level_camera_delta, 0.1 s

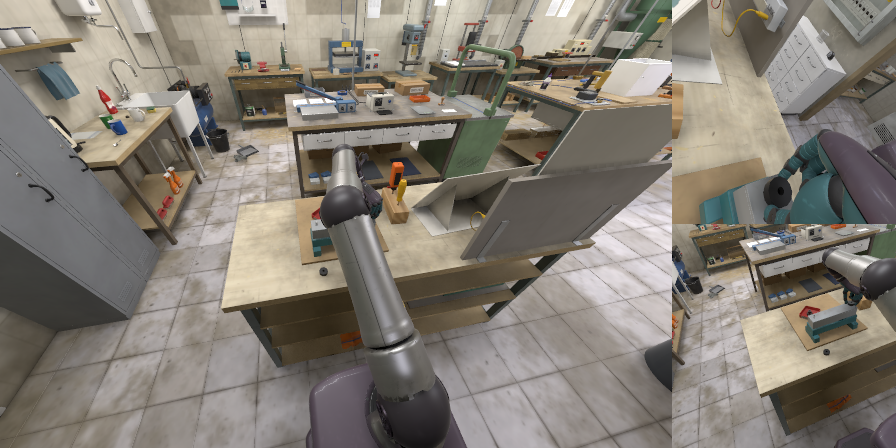R 126 557 632, -1 100 0, 82 1 -57, 17, tips 16 24 125, 15 67 126, 7 45 63, -10 43 56, -22 42 51. Base. Camera 709, 0 69 72, 100 0 0

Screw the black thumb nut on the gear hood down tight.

R499496500501460500509t499492500i500508500m500499504r500498504l501498502
